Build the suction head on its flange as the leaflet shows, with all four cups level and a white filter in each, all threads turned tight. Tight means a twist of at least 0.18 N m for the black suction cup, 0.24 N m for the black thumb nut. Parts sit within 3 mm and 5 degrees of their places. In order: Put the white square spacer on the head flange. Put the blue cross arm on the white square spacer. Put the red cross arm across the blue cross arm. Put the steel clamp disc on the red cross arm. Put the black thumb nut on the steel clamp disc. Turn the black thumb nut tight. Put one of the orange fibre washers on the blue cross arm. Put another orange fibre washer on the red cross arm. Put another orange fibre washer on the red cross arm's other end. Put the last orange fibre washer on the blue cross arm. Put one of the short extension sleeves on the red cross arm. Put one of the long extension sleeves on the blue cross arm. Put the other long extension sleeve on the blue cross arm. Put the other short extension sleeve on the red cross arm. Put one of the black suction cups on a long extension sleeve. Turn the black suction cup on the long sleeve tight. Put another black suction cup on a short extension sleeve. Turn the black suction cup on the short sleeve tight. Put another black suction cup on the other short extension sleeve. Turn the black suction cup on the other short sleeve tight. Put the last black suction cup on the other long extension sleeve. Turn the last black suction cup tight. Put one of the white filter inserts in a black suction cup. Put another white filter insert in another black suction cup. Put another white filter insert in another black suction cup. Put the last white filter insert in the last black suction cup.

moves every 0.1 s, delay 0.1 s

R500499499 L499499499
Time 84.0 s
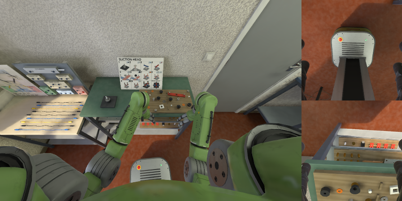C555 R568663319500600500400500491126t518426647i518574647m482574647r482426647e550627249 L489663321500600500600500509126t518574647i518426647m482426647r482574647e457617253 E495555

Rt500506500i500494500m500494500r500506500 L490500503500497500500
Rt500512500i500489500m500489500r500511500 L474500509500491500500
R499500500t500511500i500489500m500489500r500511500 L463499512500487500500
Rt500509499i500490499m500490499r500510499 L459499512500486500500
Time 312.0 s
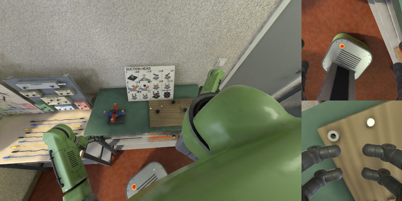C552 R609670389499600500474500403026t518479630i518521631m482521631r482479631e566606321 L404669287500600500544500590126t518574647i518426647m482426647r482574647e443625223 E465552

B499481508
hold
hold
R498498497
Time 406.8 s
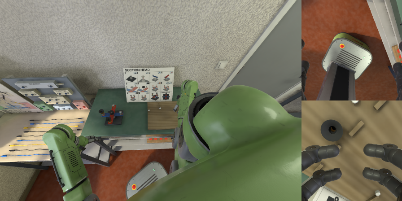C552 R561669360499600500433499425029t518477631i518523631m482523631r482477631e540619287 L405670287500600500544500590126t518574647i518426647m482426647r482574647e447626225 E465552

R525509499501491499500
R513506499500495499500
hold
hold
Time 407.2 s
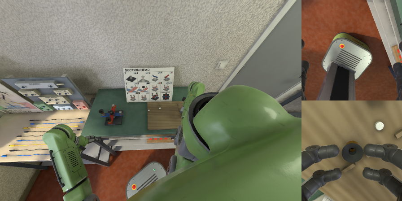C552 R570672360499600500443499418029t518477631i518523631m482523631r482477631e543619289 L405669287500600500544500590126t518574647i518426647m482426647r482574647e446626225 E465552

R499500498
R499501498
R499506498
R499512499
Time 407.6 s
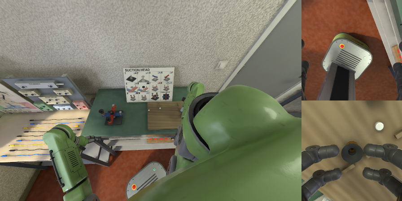C552 R570673360500600500442499418029t518477631i518523631m482523631r482477631e543619289 L405670287500600500544500590126t518574647i518426647m482426647r482574647e447626225 E465552

R499514499501500500500
R500511499
R500508498
R500506499
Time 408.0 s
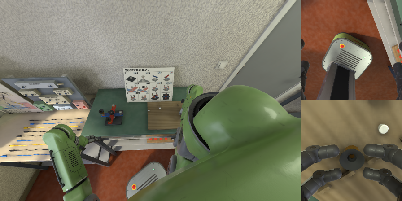C552 R570678359500600500442500418029t518477631i518523631m482523631r482477631e542622288 L405670287500600500544500590126t518574647i518426647m482426647r482574647e447626225 E465552

hold
R500500499
hold
Rt500506500i500495500m500495500r500505500
hold
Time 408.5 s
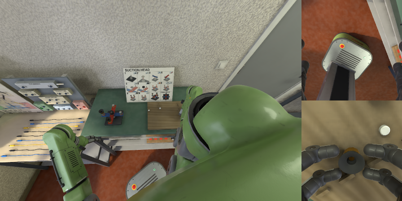C552 R570679359500600500442500418029t518478631i518523631m482522631r482478631e542623288 L405670287500600500544500590126t518574647i518426647m482426647r482574647e447626225 E465552

Ri500495500m500495500r500505500
Rt500502500i500495500m500495500r500505500
Rt500502500i500495500m500495500r500505500
Rt500503500i500495500m500495500r500505500
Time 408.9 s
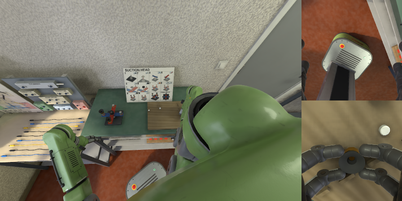C552 R570679359500600500442500418017t518484631i518516631m482516631r482484631e542623288 L405670287500600500544500590126t518574647i518426647m482426647r482574647e447626225 E465552

Rt500504500i500500499m500500499r500500499
Rt500500499i500498499m500498499r500502499
Rt500501498i500494497m500494497r500506497
Rt500502497i500492496m500492496r500508496
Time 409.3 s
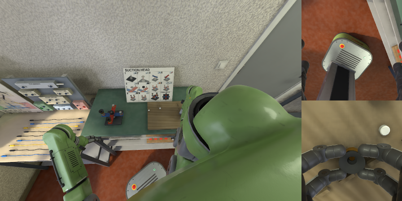C552 R570679359500600500442500418014t518485631i518515631m482515631r482485631e542623288 L405670287500600500544500590126t518574647i518426647m482426647r482574647e447626225 E465552

Rt500502498i500495497m500495497r500506497
Rm500497499r500505498
Rt500502499i500495498m500497499r500505498
hold
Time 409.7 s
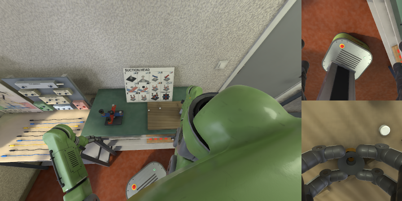C552 R570679359500600500442500418012t518485630i518513630m482512630r482487630e542623288 L405670287500600500544500590126t518574647i518426647m482426647r482574647e447626225 E465552

Ri500495499
hold
hold
R499499498
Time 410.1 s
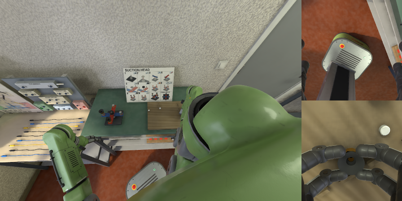C552 R570679359500600500442500418012t518485630i518513630m482512630r482487630e542623288 L405670287500600500544500590126t518574647i518426647m482426647r482574647e447626225 E465552

hold
hold
hold
R498491499500499500500
R494483499500497500500
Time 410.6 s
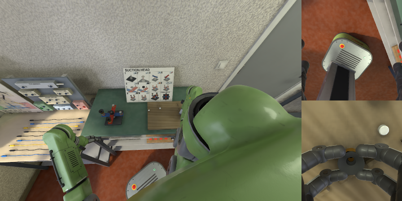C552 R570679359500600500442500418012t518485630i518513630m482512630r482487630e542623287 L405670287500600500544500590126t518574647i518426647m482426647r482574647e447626225 E465552

R481479500500491500500
R467479501500484500500
R455481502500479500500
R449484502500476500500t500503499i500494497m500496499r500506498
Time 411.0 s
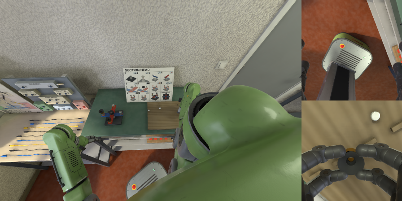C552 R562672360500600500453500412012t518485630i518513630m482512630r482487630e540620286 L405669287500600500544500590126t518574647i518426647m482426647r482574647e446626225 E465552

R447487502500475500500t500504499i500493497m500495499r500507498e491499499
R447489503500475501500i500493496r500507497
R446492502499475501500i500492496m500494498r500507497
R446492502499475501500t500504499r500507497
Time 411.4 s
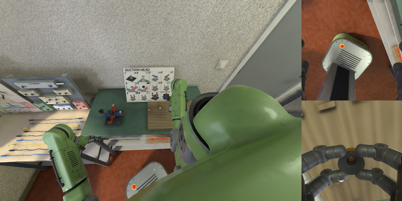C552 R541666361501600501486501401010t518486630i518512630m482512630r482488630e536618285 L405669287500600500544500590126t518574647i518426647m482426647r482574647e447625225 E465552

R446492502500475501500
R446492503500474501500
R446492503500474501500
R447492503500475501500
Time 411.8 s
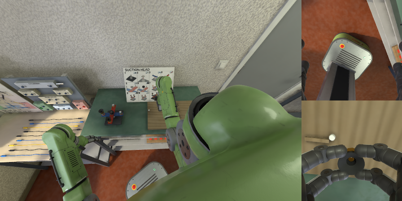C552 R518663362501600500523500403008t518487630i518512630m482511630r482488630e532615288 L405669287500600500544500590126t518574647i518426647m482426647r482574647e447625225 E465552

R447492503501475501500i500493497m500494497r500508496
R446492503501475501500
R446492502500475501500
R446492502500474501500
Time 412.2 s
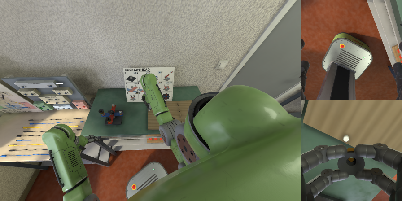C552 R496660364501600500556500417008t518487630i518511630m482511630r482488630e525612294 L405669287500600500544500590126t518574647i518426647m482426647r482574647e447625225 E465552

R447492503500474501500
R447492503500475501500
R447491503501475501500
R447491503501475502500
